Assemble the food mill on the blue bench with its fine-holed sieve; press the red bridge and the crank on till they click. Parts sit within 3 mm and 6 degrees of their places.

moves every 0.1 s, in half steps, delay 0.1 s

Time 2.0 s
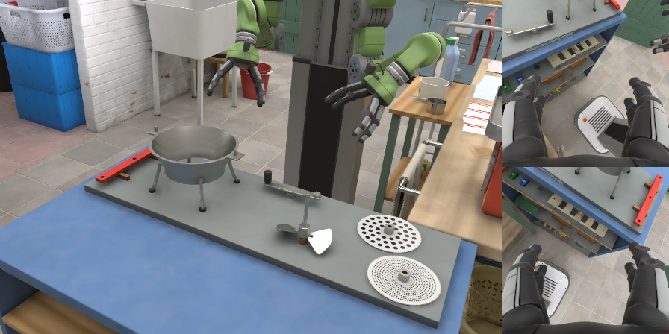C530 R494618562486582444402480497126t518426647i518574647m482574647r482426647e520600664 L565618527430571491467478592126t518574647i518426647m482426647r482574647e594607599

hold
R500494500 L500494500
R500480500e500482500 L500480500e500482500
R500464500e500464500 L500464500e500464500
R500458500e500456500 L500458500e500456500
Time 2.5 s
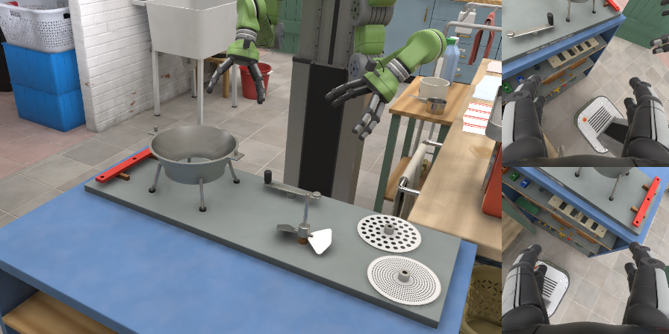C530 R494615562486582444402480496126t518426647i518574647m482574647r482426647e520598664 L565614527430571491467478592126t518574647i518426647m482426647r482574647e594606599

R500462500e499458502 L502462501e499460502
R500472500e501468502 L502472501e499468502
L500488500
hold
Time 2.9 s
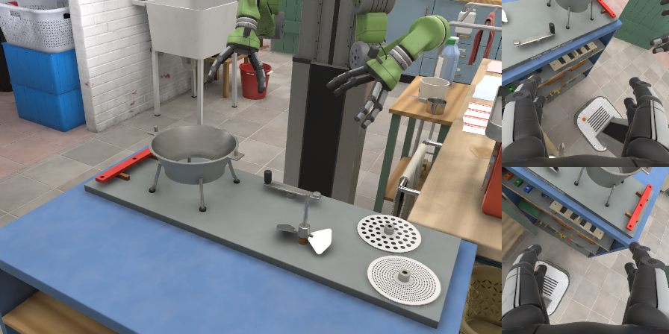C530 R494608562486582444402480497126t518426647i518574647m482574647r482426647e520590664 L565607527430571491467478592126t518574647i518426647m482426647r482574647e594597599

hold
hold
hold
R494496500503492505500t500504500i500496500m500496500r500504500 L504500495493506496500t500496500i500504500m500504500r500496500
R485494500507482512500t500509500i500491500m500491500r500509500 L506502487486514492500t500490500i500510500m500510500r500490500
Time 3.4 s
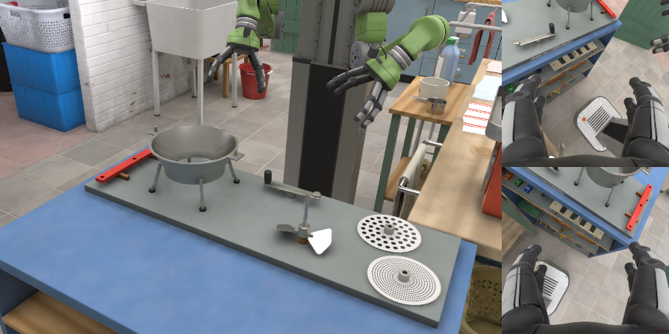C530 R494608562486582444402480497126t518426647i518574647m482574647r482426647e520589664 L565607527430571491467478592126t518574647i518426647m482426647r482574647e594597599

R478490497509474519500t500512500i500489500m500489500r500511500 L508502480478522489500t500488500i500512500m500512500r500488500
R470488497511468524500t500510500i500489500m500489500r500511500 L513500472473528486500t500490500i500511500m500511500r500489500
R462486495517460528500t500507500i500489500m500489500r500511500 L514500467468536482500t500493500i500511500m500511500r500489500
R457484495518454531500t500505500i500489500m500489500r500511500 L517498463464540481500t500495500i500511500m500511500r500489500
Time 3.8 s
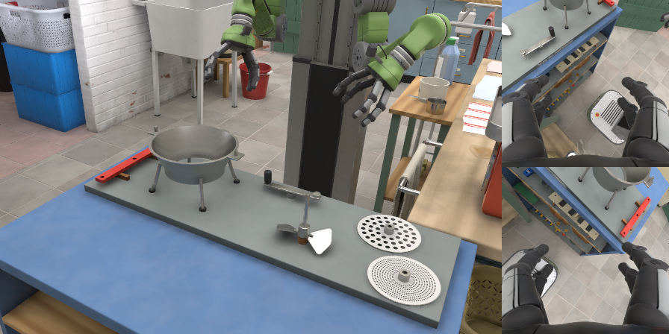C530 R489606562485583447408468477107t518439647i518561647m482561647r482439647e522591658 L567608523434575491481495598106t518561647i518439647m482439647r482561647e595596595

R457482495517450532500t500505500i500489500m500489500r500511500 L517494463463542478500t500495500i500511500m500511500r500489500
R457482497519450533500t500506500i500489500m500489500r500511500 L515490463461544476500t500494500i500511500m500511500r500489500
R455482497520448531500t500507500i500489500m500489500r500511500 L515488463463546476500t500493500i500511500m500511500r500489500
R455482497520448529500t500508500i500489500m500489500r500511500e476508441 L517486465465546477500t500492500i500511500m500511500r500489500
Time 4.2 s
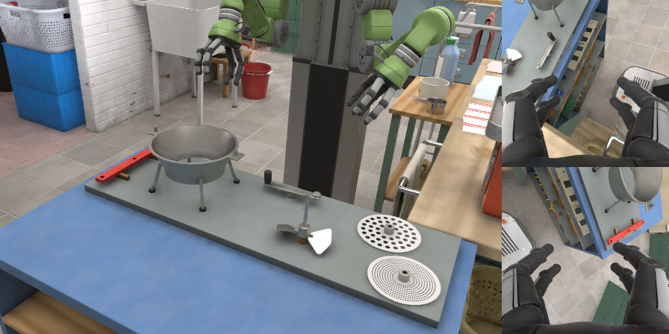C530 R480602561483586453432455442086t518446647i518548647m482548647r482452647e520592646 L571607514443582489514523596086t518554647i518452647m482452647r482548647e597593588

R457482497518448529500t500509500i500489500m500489500r500511500 L517484465467546477500t500491500i500512500m500512500r500488500
R457484495518448529500t500509500i500488500m500488500r500512500 L515484465468548476500t500491500i500512500m500512500r500488500
R457486497521448527500t500509500i500488500m500488500r500512500 L513484464468548476500t500491500i500511500m500511500r500489500
R457486497522448525500t500510500i500494500m500494500r500506500 L514486467470548476500t500490500i500506500m500506500r500494500
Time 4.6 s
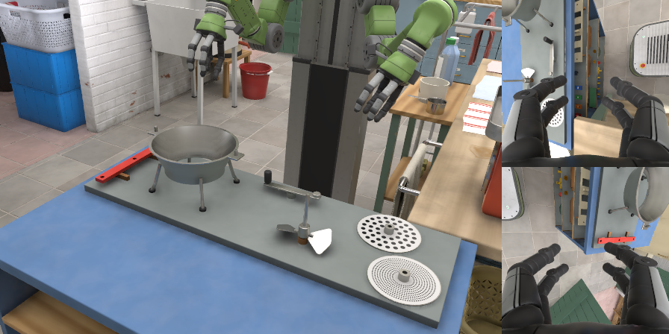C530 R470599561481589458472455415062t518457647i518535647m482535647r482465647e515593635 L574604506453587486551539576061t518543647i518466647m482466647r482534647e598588581

R457490497520446525500t500512499i500496499m500496499r500504499 L514486467472550475500t500488500i500504500m500504500r500496500
R457494497520446525500t500502499i500497499m500497499r500503499 L512488468474550475500t500499499i500503499m500503499r500497499
R457498497520446523500t500508498i500484496m500484496r500516496 L512490468474550475500t500491498i500516496m500516496r500484496
R457498497520446523500t500502500i500499500m500499500r500501500 L513492471475552473500t500497500i500501500m500501500r500499500
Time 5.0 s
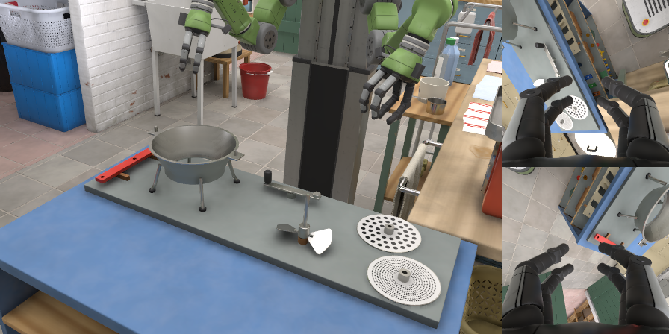C530 R460597560480592465516468407043t518468646i518527646m482527646r482473646e509591626 L577602498464592483581540542043t518532647i518473647m482473647r482527647e598583575

R457498497519446520500t500504501i500503501m500503501r500497501 L511494472477552472500t500496501i500497501m500497501r500503501
R459498498519444520500t500502501 L511494472479550473500t500499501
R457498497519444520500 L511492472481552473500
R459498498519444518500 L511490472481552473500
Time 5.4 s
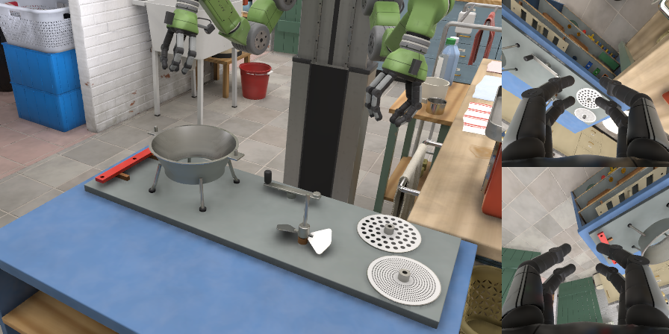C530 R451597559480593470557487419037t518472647i518525646m482525646r482475646e502590619 L580601491475595479597526501037t518528647i518475647m482475647r482525647e598580571

R458498500520446517500 L510490474482552471500
R462498501520448517500 L509488478483552472500
R466498500516454515500 L509482478485550473500
R473498498511462512500 L508482480487548473500e495492482
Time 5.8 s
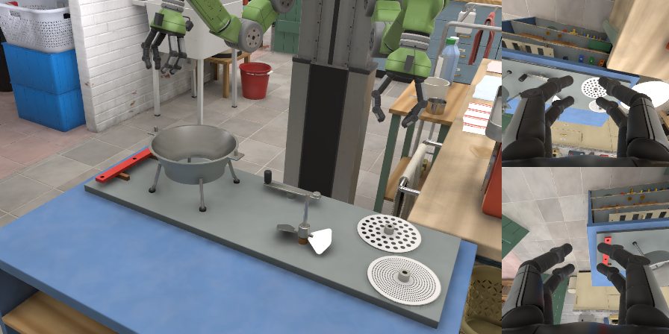C530 R441597559479595476586506449037t518473647i518526647m482526647r482474647e497587615 L582599485485596475592504460037t518527647i518474647m482474647r482526647e597576568

R482498499508474507500 L507484483491542476500e495500482
R489496501506484506500 L504486487493534481500
R495498503503492505500 L505488491494524486500
Re518464518 L504492495497516491500
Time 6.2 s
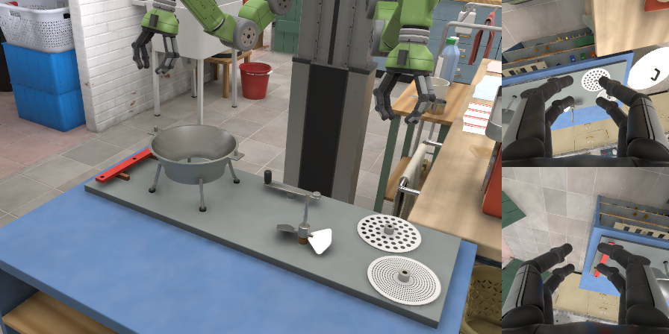C530 R437597558478595479594515469037t518473647i518526647m482526647r482474647e494586613 L584596480494596471573485434037t518527647i518474647m482474647r482526647e596575565

R501498502500500500500 L502494499497508495500e498506491
hold
hold
hold
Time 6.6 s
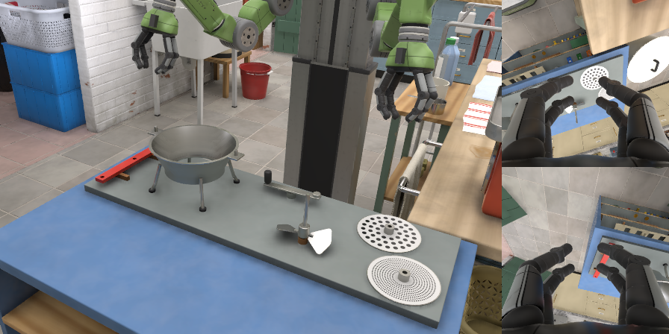C530 R436597558478595479594515470037t518473647i518526647m482526647r482474647e494586612 L584595479496595470567480429037t518527647i518474647m482474647r482526647e595575564

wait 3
R501498504 L503498505
hold
R501498502
hold
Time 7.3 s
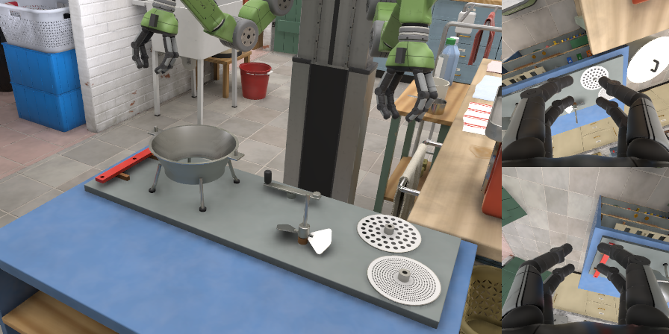C530 R436597558478595479594515470037t518473647i518526647m482526647r482474647e494586613 L584595480496595470567480429037t518527647i518474647m482474647r482526647e595575564

hold
B501501500
B507504499
B519511498
B531519497
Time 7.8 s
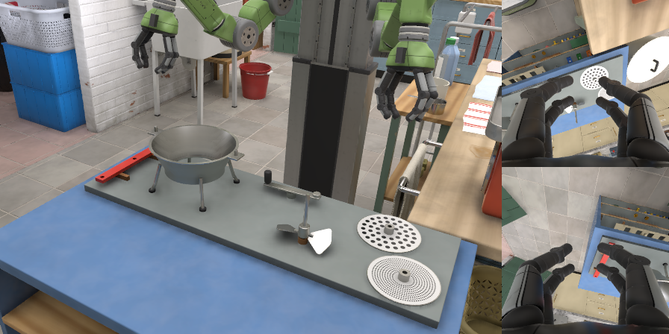C530 R436597558478595479594515470037t518473647i518526647m482526647r482474647e494586611 L584594479496595469567480429037t518527647i518474647m482474647r482526647e595575563

B540525496
B545528496
B544527496
B537523496
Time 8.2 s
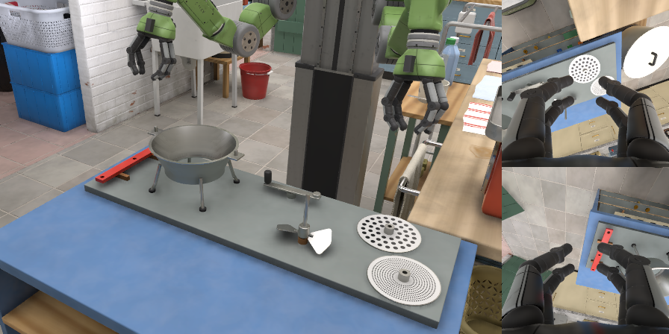C530 R437597540478595479594515469037t518473647i518526647m482526647r482474647e495586593 L584595460495595469567480428037t518527647i518474647m482474647r482526647e596575543

B526516497
B513508499
hold
R500496515
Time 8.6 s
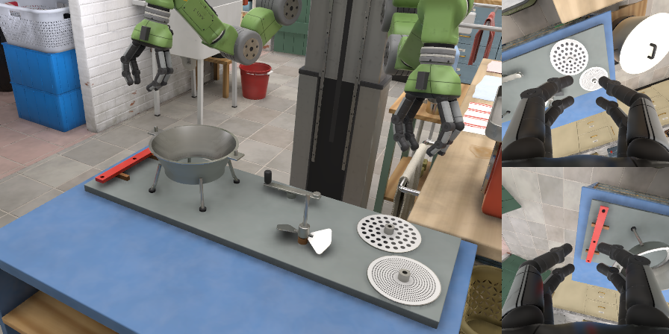C530 R437597525478595480594516469037t518473647i518526647m482526647r482474647e496586580 L584595443495595470566481427037t518527647i518474647m482474647r482526647e596575530

hold
hold
hold
hold
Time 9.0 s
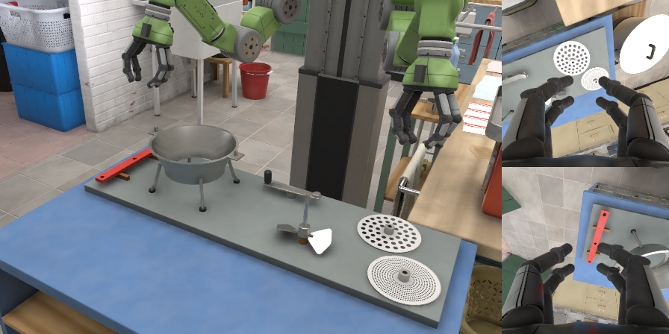C530 R437597528478595479594515468037t518473647i518526647m482526647r482474647e495586580 L583594447495595469566480428037t518527647i518474647m482474647r482526647e596575529

hold
hold
hold
L497498489499490504500
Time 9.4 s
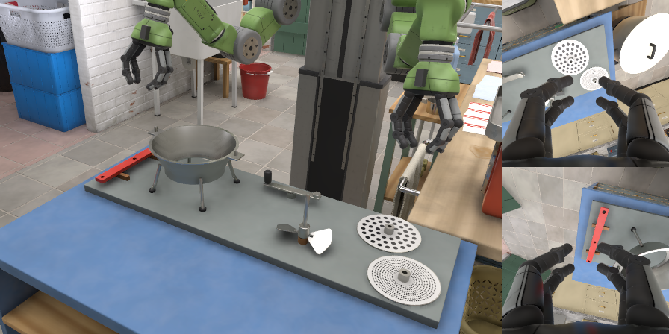C530 R437597527478595480594515469037t518473647i518526647m482526647r482474647e496586580 L583595445495595470566480427037t518527647i518474647m482474647r482526647e596575529

L492500466500480506500
L487502446499470510500
L485504433498462512500
L482508421500456515500
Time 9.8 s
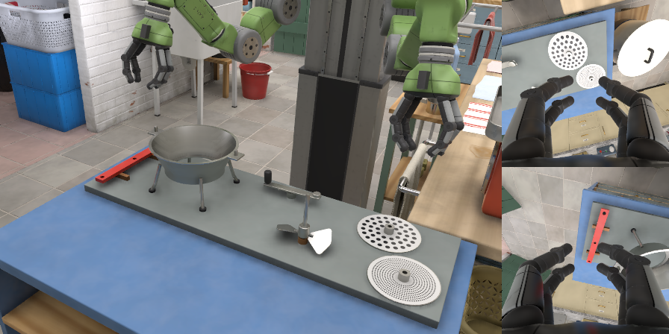C530 R437597527478595479594515468037t518473647i518526647m482526647r482474647e495586580 L582595439495595469576483437037t518527647i518474647m482474647r482526647e595575523

L480514414497452516500
L480530414497452518500
L481546419497456516500
L484564430497466511500
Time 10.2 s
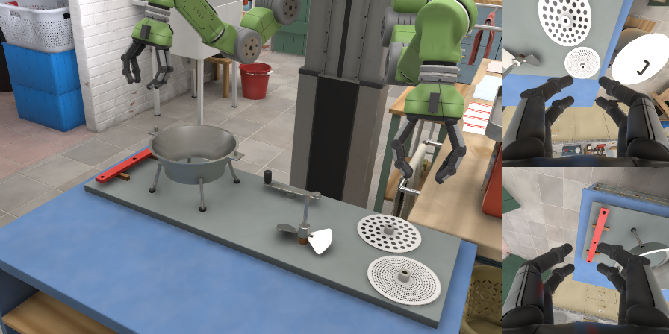C530 R437597527478595479594515468037t518473647i518526647m482526647r482474647e496586580 L577599420496595468594493467037t518527647i518474647m482474647r482526647e592576507

L487576446495476509500
L492576464496484507500
L496566480497490503500
L498550493
